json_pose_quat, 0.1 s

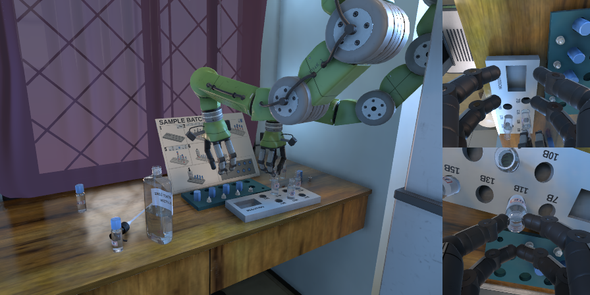R 457 -5 857, 0 -1 -100, -29 96 -1, 12, tips 18 -14 146, 18 14 146, -18 6 143, -18 -6 143. L 417 220 920, -1 -21 -98, 100 -5 0, 34, tips 18 25 147, 18 -25 147, -18 -25 146, -18 25 146. Base. Camera -347 646 1206, 85 -47 -25, -48 -88 1
{"right": {"position": [0.457, -0.005, 0.857], "rotation": [0.001, 0.149, -0.989, 0.006], "gripper": 0.012, "thumb": [0.018, -0.014, 0.146], "index": [0.018, 0.014, 0.146], "middle": [-0.018, 0.006, 0.143], "ring": [-0.018, -0.006, 0.143]}, "left": {"position": [0.417, 0.220, 0.920], "rotation": [0.071, 0.721, 0.685, -0.076], "gripper": 0.034, "thumb": [0.018, 0.025, 0.147], "index": [0.018, -0.025, 0.147], "middle": [-0.018, -0.025, 0.146], "ring": [-0.018, 0.025, 0.146]}, "base": [0.000, 0.000, 0.000]}

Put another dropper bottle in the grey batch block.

{"right": {"position": [0.457, -0.005, 0.845], "rotation": [0.000, 0.149, -0.989, 0.006], "gripper": 0.000, "thumb": [0.018, -0.005, 0.143], "index": [0.018, 0.002, 0.142], "middle": [-0.018, 0.002, 0.141], "ring": [-0.018, -0.002, 0.141]}, "left": {"position": [0.418, 0.220, 0.920], "gripper": 0.033, "thumb": [0.018, 0.025, 0.146], "index": [0.018, -0.025, 0.146], "middle": [-0.018, -0.025, 0.147], "ring": [-0.018, 0.024, 0.146]}}
